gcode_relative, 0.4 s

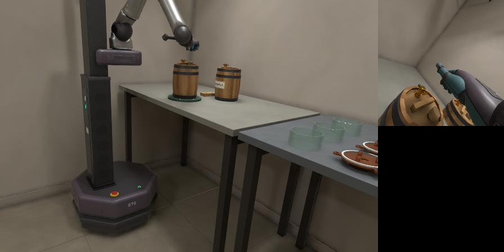R 350 -258 1051, 47 40 -79, 60 50 62, 0, tips 65 95 80, 23 57 84, 5 57 88, -12 54 83, -29 50 72. Base. Camera -486 -1409 1073, 57 76 -29, 81 -58 6

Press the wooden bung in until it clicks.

G91 G1 X0.1 Y0.5 Z-11.5
M100 (index) 0.0 -4.1 -8.3
M100 (middle) 1.0 -5.0 -9.4
M100 (ring) 0.1 -4.0 -8.2
M100 (little) 0.0 -2.8 -6.3
